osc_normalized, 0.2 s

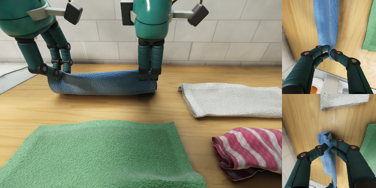R 457 -16 954, 31 0 -95, -95 0 -31, 2, tips 0 -10 144, 12 9 145, -12 10 145. L 452 183 960, 30 8 -95, -95 2 -30, 0, tips 0 11 146, 12 -6 147, -12 -6 148. Base. Head 0 33. Camera 197 0 1062, 84 0 -54, 0 -100 0

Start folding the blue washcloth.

[-0.071, 0.000, -0.068, 0.000, -0.011, 0.000, 1.00, 0.000, 0.000, 0.000, 0.000, 0.000, 0.000, 0.000, 0.000, 0.000, -0.076, 0.000, -0.075, 0.000, -0.014, 0.000, 1.00, 0.000, 0.000, 0.000, 0.000, 0.000, 0.000, 0.000, 0.000, 0.000, 0.000, 0.000, 0.000, 0.000, 0.000]
